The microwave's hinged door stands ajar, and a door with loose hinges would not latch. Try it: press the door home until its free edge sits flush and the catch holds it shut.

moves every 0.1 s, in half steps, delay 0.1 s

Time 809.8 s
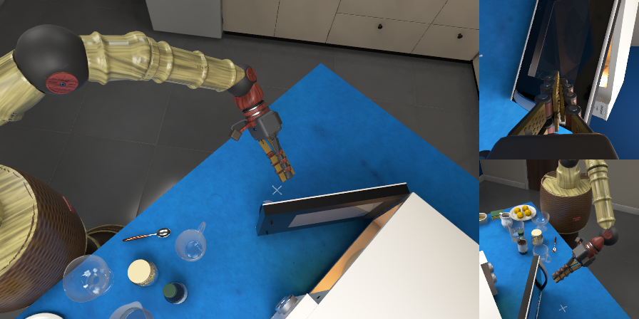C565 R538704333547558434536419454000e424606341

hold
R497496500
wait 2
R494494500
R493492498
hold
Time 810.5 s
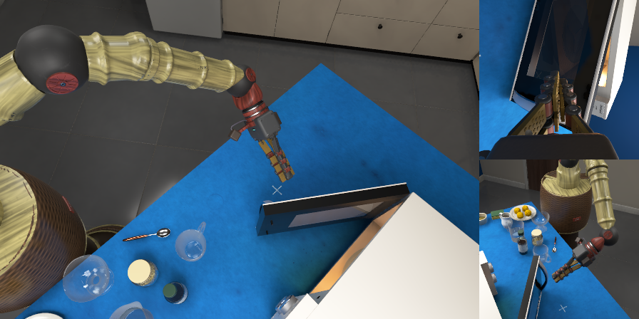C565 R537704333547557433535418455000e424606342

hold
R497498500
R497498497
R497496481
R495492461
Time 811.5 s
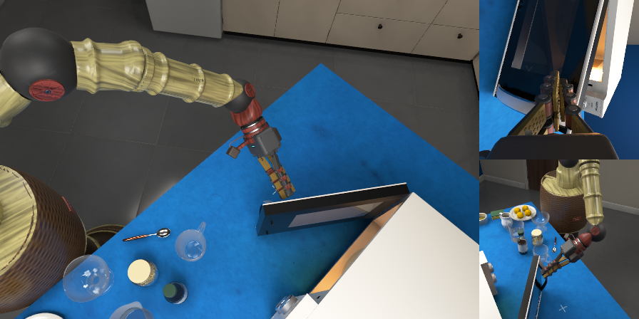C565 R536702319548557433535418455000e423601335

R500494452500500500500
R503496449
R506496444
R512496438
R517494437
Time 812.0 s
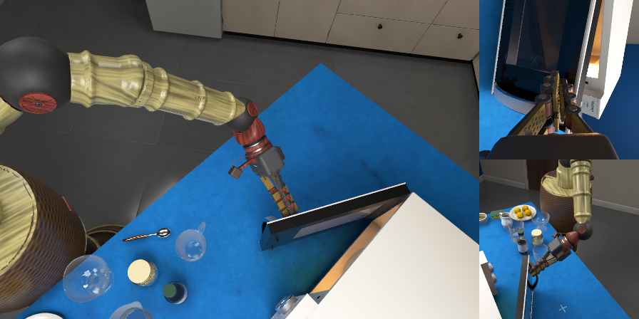C565 R538702305547557433535418455000e424599328

R519494437
R522496438
R525496438
R528496441
R527496446
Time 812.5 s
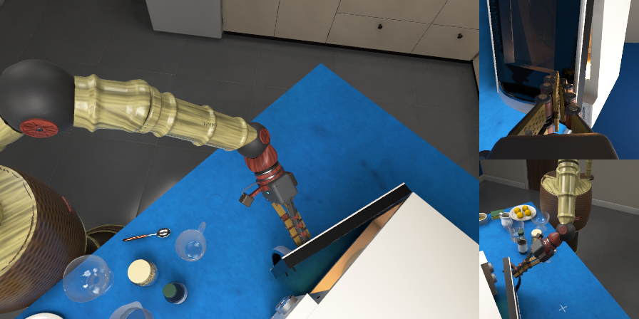C565 R545702288547557433536418455000e427600319

R527494455
R525494462
R522496467
R517496471
R514496477
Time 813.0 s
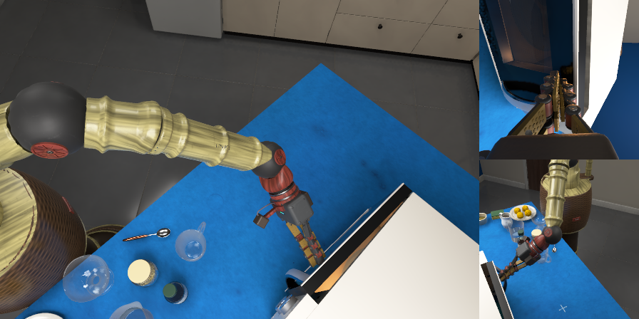C565 R552702277547557433536418455000e431604312

R516496478
R519496476
R521496476
R523496475
R519496476
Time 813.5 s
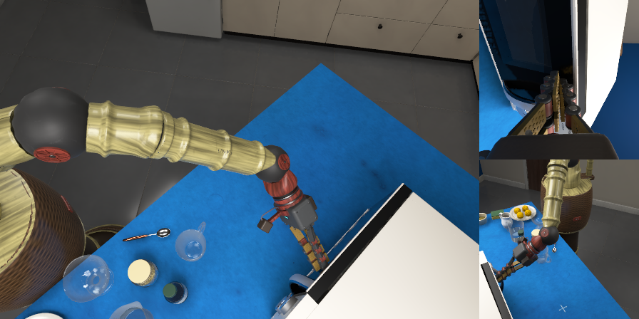C565 R554702275547558433536418455000e433607310

R514496482
hold
hold
R500494494500500497540
R485492510500500497540
R464484532499500499540
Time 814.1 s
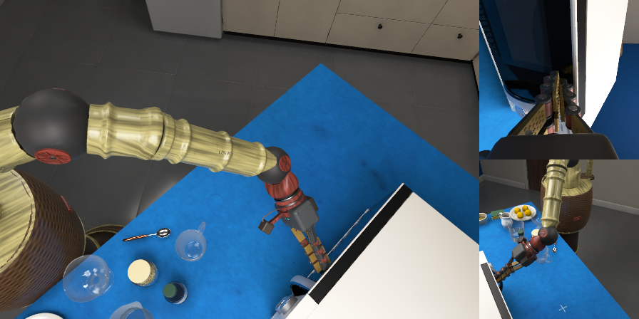C565 R555702274547558433536418455000e433607310

R444476552500500500540
R437462558500502500540
R438458560500502500540
R446458553500500500540
R453458544500500500540
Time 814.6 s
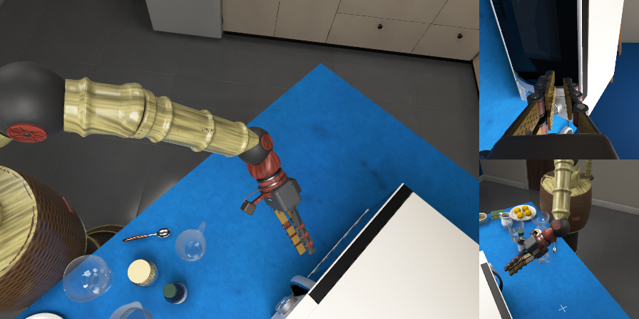C565 R543696286548557434535418455018e425596316

R460456536500502500540
R464456532500502500540
R470462526500502500540
R476470521499500501540
R487482512500500503540
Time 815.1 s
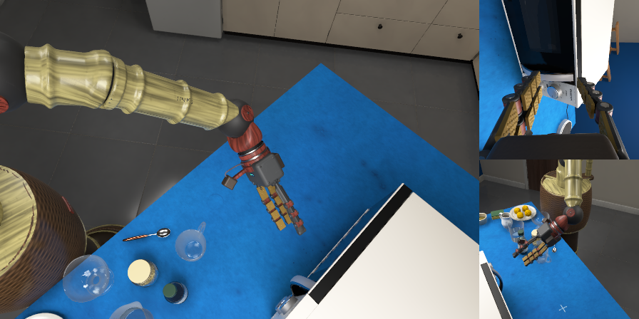C565 R534686296548557433535418455062e416587320

R496492504500500500540
R499496499500500500540
R496498498500500500540
R496494501500500500534
hold
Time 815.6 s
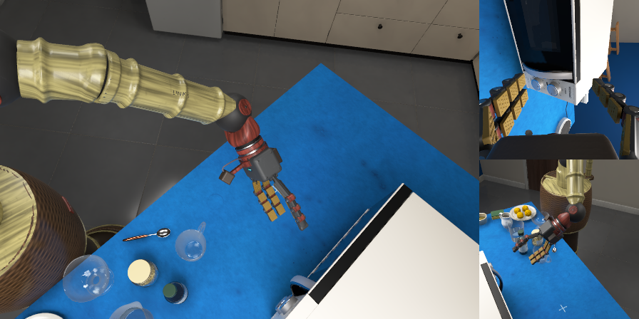C565 R533685297548557433536418455107e415586321

hold
hold
hold
hold
hold
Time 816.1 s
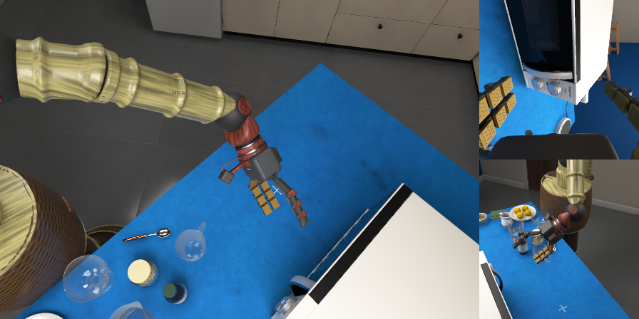C565 R533685297548557433536418455132e415586321

hold
hold
hold
hold
hold
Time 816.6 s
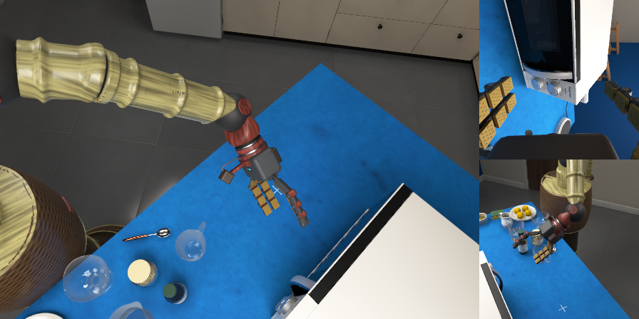C565 R533685297548557433536418455132e415586321

done
